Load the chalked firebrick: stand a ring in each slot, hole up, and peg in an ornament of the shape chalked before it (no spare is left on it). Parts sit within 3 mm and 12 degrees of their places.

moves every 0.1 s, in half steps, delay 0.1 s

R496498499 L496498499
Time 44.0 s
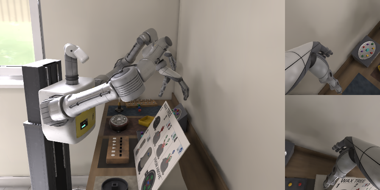C517 R540595553500600500596500473104t509490633i525612635m507613635r489613631e487560479 L539585669500600499404500526104t509510633i525388635m506387635r489387631e467597715

E510494
E534479
E568457
E602436
E624422
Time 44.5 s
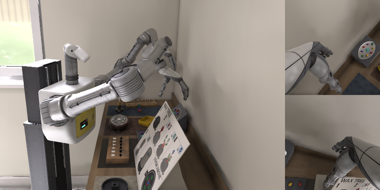C517 R540595553500600500596500473104t509490633i525612635m507613635r489613631e487560479 L539585669499600499404500527104t509510633i525388635m506387635r489387631e467597715

E629419
E617427
E588445
hold
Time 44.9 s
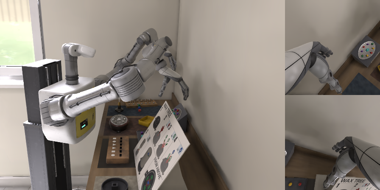C517 R540595553500600500596500473104t509490633i525612635m507613635r489613631e487560479 L539585669499600499404500527104t509510633i525388635m506387635r489387631e467597715

hold
hold
hold
hold
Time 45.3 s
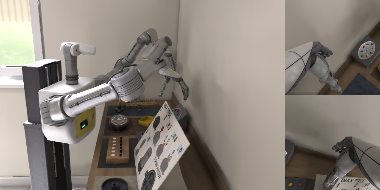C517 R540595553500600500596500473104t509490633i525612635m507613635r489613631e487560479 L539585669499600499404500527104t509510633i525388635m506387635r489387631e467597715

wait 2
R497496499 L497496499
R497490499e502494504 L497490499e500490500
R497480499e503484501 L497478499e500480500
R497468497e503472501 L497466497e500470500
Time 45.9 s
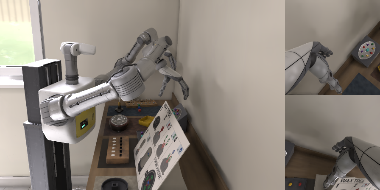C517 R540593553500600500596500473104t509490633i525612635m507613635r489613631e487559479 L540583669499600499404500527104t509510633i525388635m506387635r489387631e467595715

R497458497e503462501 L497458497e500460500
R497450499e502454504 L497450497e500452500
R497442499e500448504 L497440499e499442498
R497444499e500452504 L497442499e499444498
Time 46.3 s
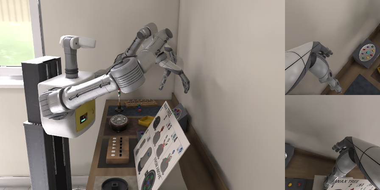C517 R540583553500600500596500473104t509490633i525612635m507613635r489613631e487549479 L540573669499600499404500526104t509510633i525388635m506387635r489387631e467585715

R497450497e502456504 L497448499e500452500
R497454499e503458503 L497454497e500456500
R497454499e503456503 L497454499e500456500
R497454499e502456504 L496454500e500454500
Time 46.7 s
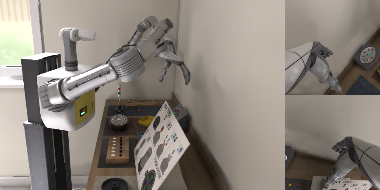C517 R540573553500600500596500473104t509490633i525612635m507613635r489613631e487540479 L540564669499600499404500526104t509510633i525388635m506387635r489387631e467575715

R497456497e501460502 L495454498e500456500
R497458497e503462501 L497458497e500458500
R497456497e503460503 L497456497e500458500
R497454499e502458504 L497454499e500456500
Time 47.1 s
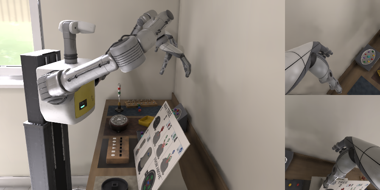C517 R540564553500600500596500473104t509490633i525612635m507613635r489613631e487531479 L540555669499600499404500527104t509510633i525388635m506387635r489387631e467566715

R496456500e502460504 L497456499e500458500
R496458500e503462503 L497456499e500458500
R497456499e503458503 L495454498e500454500
R497454497e502456504 L495452498e500454500
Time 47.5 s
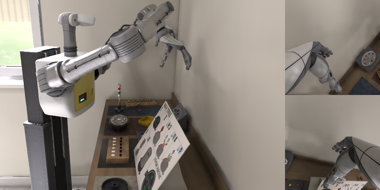C517 R540556554500600500596500473104t509490633i525612635m507613635r489613631e487522479 L540546669499600499404500527104t509510633i525388635m506387635r489387631e467558715

R497454497e501458502 L497454497e500456500
R497456497e502460504 L497456499e500456500
R497458499e503460503 L497456499e500458500
R497460499e503460503 L497460499e500460500
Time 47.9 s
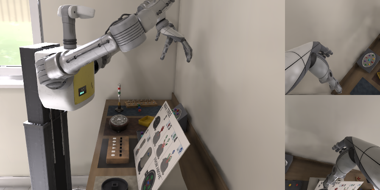C517 R540547553500600500596500473104t509490633i525612635m507613635r489613631e487513479 L540537669499600499404500527104t509510633i525388635m506387635r489387631e467549715

R497468499e504466500 L497468497e501468502
R497478497e504478500 L495478498e499478503
hold
hold
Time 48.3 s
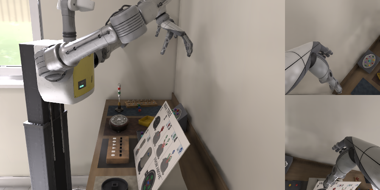C517 R540542553500600500596500473104t509490633i525612635m507613635r489613631e487508479 L539533669499600499404500527104t509510633i525388635m506387635r489387631e467544715

hold
hold
R496496500
B499499501
B494495504
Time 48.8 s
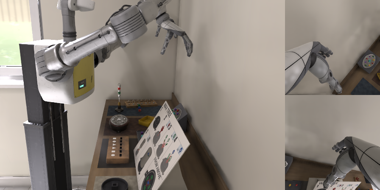C517 R540542553500600500596500473104t509490633i525612635m507613635r489613631e487508479 L539533669499600499404500527104t509510633i525388635m506387635r489387631e466544715

B485487512
B473478520
B464469528
B457462533
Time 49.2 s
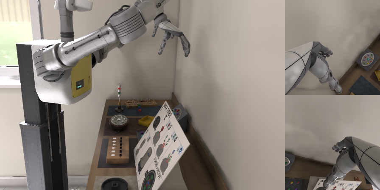C517 R533543555499600500597501477104t509490633i525612635m507613635r489613631e480508478 L528533671499600499403499523104t509510633i525388635m506387635r489387631e448544713

B453459536
B452458537
B455461535
B461465531
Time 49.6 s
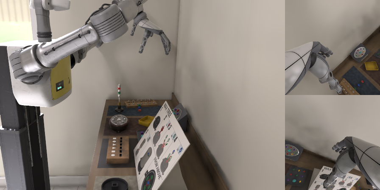C517 R509542557500600500599500487104t509490633i525612635m507613635r489613631e467508476 L492532672500600499401500513104t509510633i525388635m506387635r489387631e410544706

B468473525
B479482517
B490492508
hold
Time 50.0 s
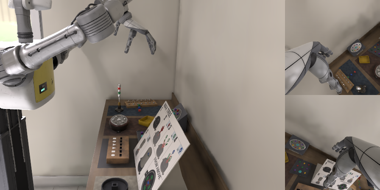C517 R496542557500600500600500493104t509490633i525612635m507613635r489613631e461508474 L472532670500600499400500506104t509510633i525388635m506387635r489387631e392544701

hold
hold
hold
hold
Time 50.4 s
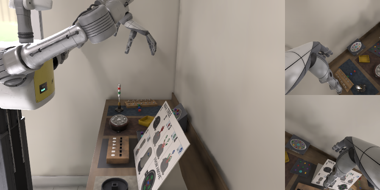C517 R498543558499600500600501493104t509490633i525612635m507613635r489613631e461508474 L474533672499600499400499506104t509510633i525388635m506387635r489387631e392544701

hold
hold
hold
hold
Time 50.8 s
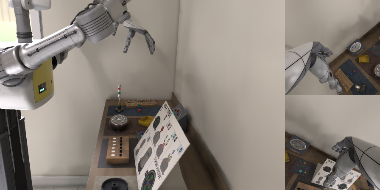C517 R497542558500600500600500493104t509490633i525612635m507613635r489613631e461508474 L473533671500600499400500506104t509510633i525388635m506387635r489387631e392544701

hold
E494503
E473513
E441529
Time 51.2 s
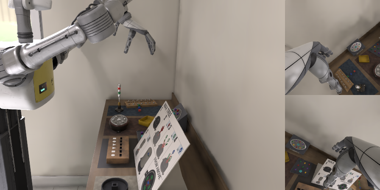C517 R497542558500600500600500493104t509490633i525612635m507613635r489613631e461508474 L473533671500600499400500506104t509510633i525388635m506387635r489387631e392544701

E406546
E378560
E363567
E365566
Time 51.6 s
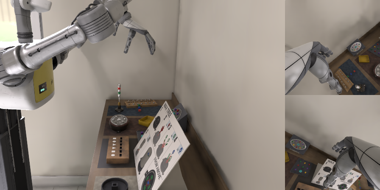C517 R497542558500600500600500493104t509490633i525612635m507613635r489613631e461508474 L473533671499600499400500506104t509510633i525388635m506387635r489387631e392544701

E383557
E416541
hold
hold
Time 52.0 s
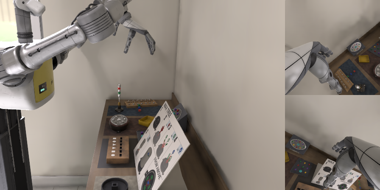C517 R497542558500600500600500493104t509490633i525612635m507613635r489613631e461508474 L473533671500600499400500506104t509510633i525388635m506387635r489387631e392544701

hold
hold
hold
hold
hold
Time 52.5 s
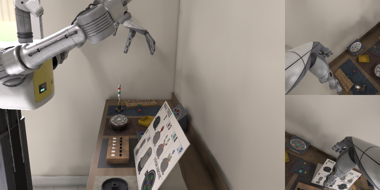C517 R497542558500600500600500493104t509490633i525612635m507613635r489613631e461508474 L473533671500600499400500506104t509510633i525388635m506387635r489387631e392544701

Lm500501500
Li498500500m499513501r500507501
Li495500500m499546486r499535497
Li493500500m499556464r500564471
Li494500500m501543452r500557450
Li498500500m500517465r503527448
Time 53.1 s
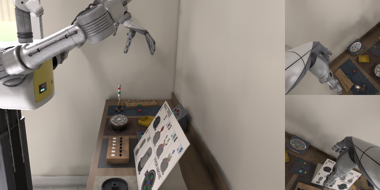C517 R497542558500600500600500493104t509490633i525612635m507613635r489613631e461508474 L473533671500600499400500506078t509510633i519388635m505443608r487444613e392544701

Li498500500m501505486
Li499500500m501502493
Lm501501495r500500497
R496496491 L503496495501500498500t501495501i500503501
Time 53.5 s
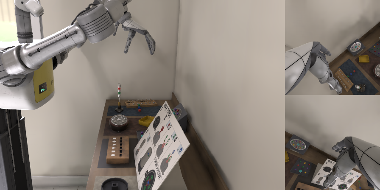C517 R497542558500600500600500493104t509490633i525612635m507613635r489613631e461508474 L473533671500600499400500506073t509510633i516388634m507453582r489457572e392544701

R496492478 L512490490499498493500t501492501i500506501m500500499
R495486457 L526484484500496487500t502490501i500509501
R494480438 L539478477500494482500t502490500i500509500
R492474419 L554472470500492475500t502491499i500509499
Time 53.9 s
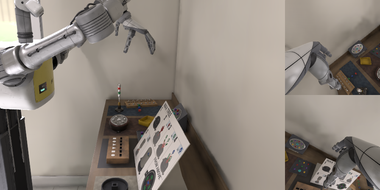C517 R497540552500600500600500493104t509490633i525612635m507613635r489613631e459507467 L477531669505600499400505504059t510500634i516397636m507453580r489457571e392541701

R490470402 L568466465499490468500t502491496i500510497
R489468391 L578464464498488465500t502491493i500510494
R489464386 L581464461497488462500t503491491i500509492
R489464386 L582464459498488461500t502491492i500509491
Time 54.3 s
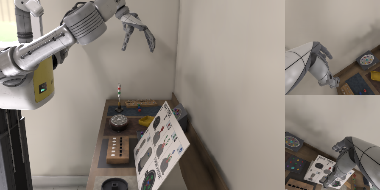C517 R495534533500600500600500493104t509490633i525612635m507613635r489613631e452507449 L493524663525597500403525497038t513487629i517411631m507453580r489457571e393532699

R488464388 L583462462498486461500t502491495i500509494
R489466395 L578466464499488463500t502492498i501509498
R492470408 L567470467499490468500i501510500
R493478427 L552478473498494474500t501497500i501505500
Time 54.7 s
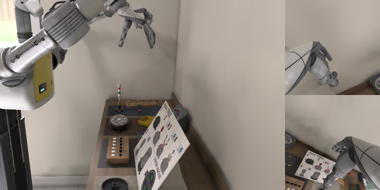C517 R494528511500600500600500493104t509490633i525612635m507613635r489613631e442508433 L511517656548588503413548488021t515476622i517423624m507453580r489457571e391515693

R494482447 L540484480499496479500t500497500i500505500
R495488466 L524490488498496486500t501496500i500504500
R497492485 L510492494t500496500i500503500
Lt501495500
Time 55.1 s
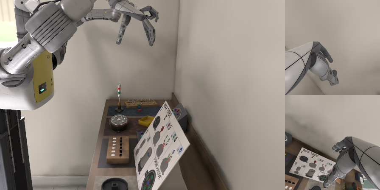C517 R493525501500600500600500493104t509490633i525612635m507613635r489613631e438509428 L519514652558581504420558485014t516472622i518430624m507453580r489457571e392508689

Lt500498500i500503499
Li500501500
R496500498 Lt500499500
Li500499500
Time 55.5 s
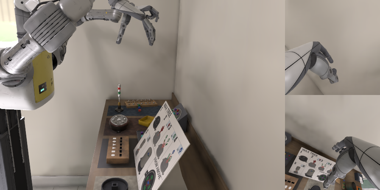C517 R493525501500600500600500493104t509490633i525612635m507613635r489613631e438509429 L519514653559581504420558485010t517468622i518431624m507453580r489457571e392508689

L493496496
L491496495
L493496496
hold
hold
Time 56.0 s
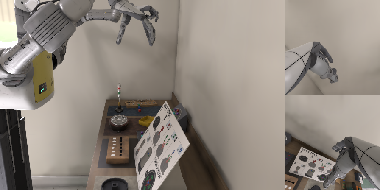C517 R493525501500600500600500493104t509490633i525612635m507613635r489613631e438509429 L519513652559581504420558485010t517468622i518430624m507453580r489457571e392509689

L498496499
L500492504504502497500
L503486515511504492500
L509480527518508487500
L512474538527510483500
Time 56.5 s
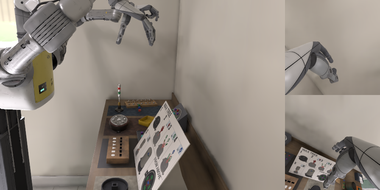C517 R493525501500600500600500493104t509490633i525612635m507613635r489613631e438509429 L520512654561579507422562489010t517468622i518430624m507453580r489457571e392511690

L515472549536514478500e498522512
L518474557548516478500e497526514
L521478560559518474500e501534516
L521490558568518474500e504542518
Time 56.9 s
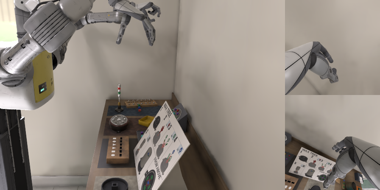C517 R493525501500600500600500493104t509490633i525612635m507613635r489613631e438509428 L525506666573565521432571516010t517468622i518430624m507453580r489457571e392517694

L522504552578520475500e509548518
L527526543590522479500e518554518
L531552527601526483500e525560517
L535578507610532487500e536562514
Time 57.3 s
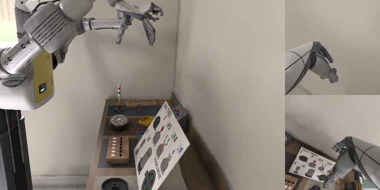C517 R493525501500600500600500493104t509490633i525612635m507613635r489613631e438509428 L532507677586535538448557564010t517468622i518430624m507453580r489457571e395527697

L540612487617536491500e545564510
L543642466624544497500e555560504
L541672447627552503500
L533700436628560510500
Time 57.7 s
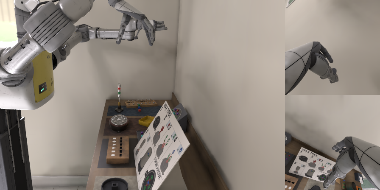C517 R493525501500600500600500493104t509490633i525612635m507613635r489613631e438509428 L541531673596500527473486595010t517468622i518430624m507453580r489457571e404539698

L521720434629568515500e576536483
L502734445628576524500e582530477
L483732464624582531500e585518470
L466722491617584539500e586514466
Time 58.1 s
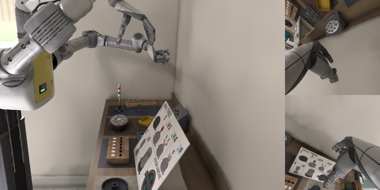C517 R493525501500600500600500493104t509490633i525612635m507613635r489613631e437509428 L545577659597508478517414548010t517468622i518430624m507453580r489457571e418546695

L450698522612584545500e583506462
L441664553605580550500e580498458
L436626579596574554500e578488455
L439582599588562557500e571484454
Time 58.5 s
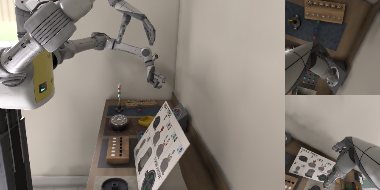C517 R493525501500600500600500493104t509490633i525612635m507613635r489613631e437509428 L534618664564562454546422458010t517468622i518430624m507453580r489457571e433545688

L445542606581552556500e564480455
L452508606573542551500e555482459
L460484599563532548500e550486461
L467470584553522541500e544486464
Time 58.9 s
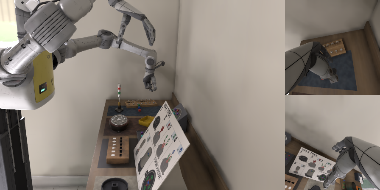C517 R493525501500600500600500493104t509490633i525612635m507613635r489613631e438509428 L522627687521596483541475412010t517468622i518430624m507453580r489457571e442541681

L475466566542516533500
L482468547531510523500
L488476528519504515500
L494488511510502507500
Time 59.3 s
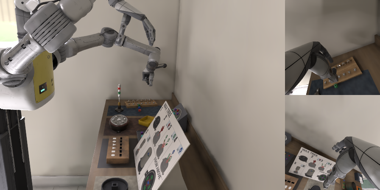C517 R493525501500600500600500493104t509490633i525612635m507613635r489613631e437509428 L516621702499600508533508406010t517468622i518430624m507453580r489457571e446538677

hold
hold
L497498496
hold
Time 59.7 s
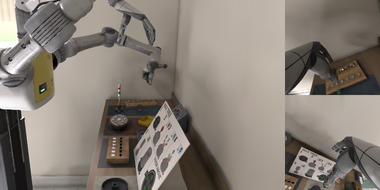C517 R493525501500600500600500493104t509490633i525612635m507613635r489613631e437509428 L516621703496599511533511406010t517468622i518430624m507453580r489457571e446538676

L497490496
L498482499
L502478510
L508480524501500498500
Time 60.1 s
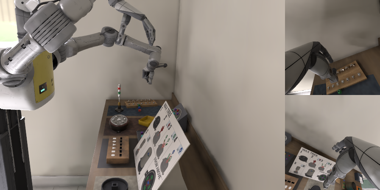C517 R493525501500600500600500493104t509490633i525612635m507613635r489613631e437509428 L516618703496599511533511406010t517468622i518430624m507453580r489457571e446537677

L515490541
L521504556
L518532557501498498500
L515564544
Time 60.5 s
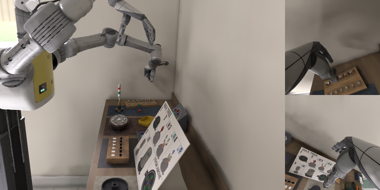C517 R493525501500600500600500493104t509490633i525612635m507613635r489613631e438509428 L520620714497599511533511406010t517468622i518430624m507453580r489457571e449541675

L509582527
L504584513
L499572506
L497560501
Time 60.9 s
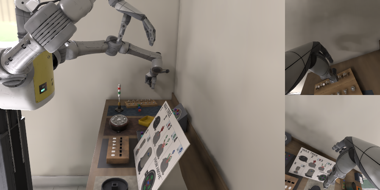C517 R493525501500600500600500493104t509490633i525612635m507613635r489613631e437509428 L522636718497599511534511406010t517468622i518430624m507453580r489457571e453554671

L496546498
L496534498
L496518498
hold
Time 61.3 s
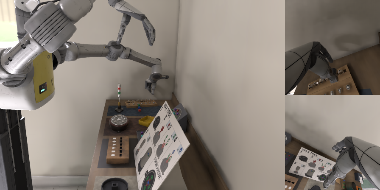C517 R493525501500600500600500493104t509490633i525612635m507613635r489613631e437509428 L522644719497599511534511406010t517468622i518430624m507453580r489457571e455559670

hold
hold
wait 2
L499496497
hold
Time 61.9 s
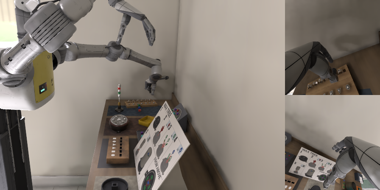C517 R493525501500600500600500493104t509490633i525612635m507613635r489613631e437509428 L522644719498599511534511406010t517468622i518430624m507453580r489457571e455559669

hold
hold
L496510498
L496524498499502497500
L497534496
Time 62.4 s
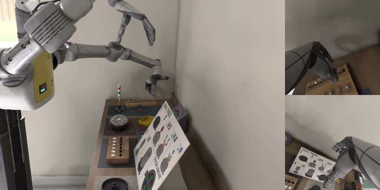C517 R493525501500600500600500493104t509490633i525612635m507613635r489613631e437509428 L522647719498599511533511406010t517468622i518430624m507453580r489457571e455561669

L496534498
L496526498
L495518497
L496510498
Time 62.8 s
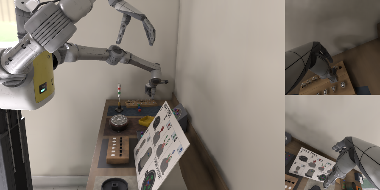C517 R493525501500600500600500493104t509490633i525612635m507613635r489613631e437509428 L522653719499599511533510406010t517468622i518430624m507453580r489457571e456566667

L496506498
hold
hold
hold
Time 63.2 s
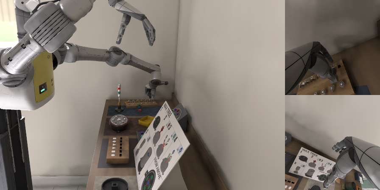C517 R493525501500600500600500493104t509490633i525612635m507613635r489613631e437509428 L522655719499599511533511406010t517468622i518430624m507453580r489457571e456567667

Lt500497500i500503500
Lt501495500i501505500
Lt501495500
Lt501495500i501505500
Lt501495500i500505500
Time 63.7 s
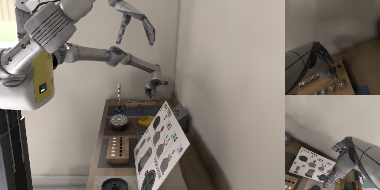C517 R493525501500600500600500493104t509490633i525612635m507613635r489613631e437509428 L522655719499599511533511406001t518462622i519436624m507453580r489457571e456567667

Lt501495500i500505500
Lt501495500i500505500
Lt501495500i501505500
Lt500499499i500502499
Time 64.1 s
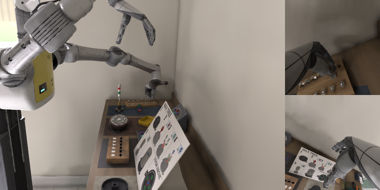C517 R493525501500600500600500493104t509490633i525612635m507613635r489613631e437509428 L522654719499599511533511406000t518458623i519440625m507453580r489457571e456567667

Lt500498499m500500498r500499498
Lm500500497
Lm500500497r500499497
Lm500500498
hold
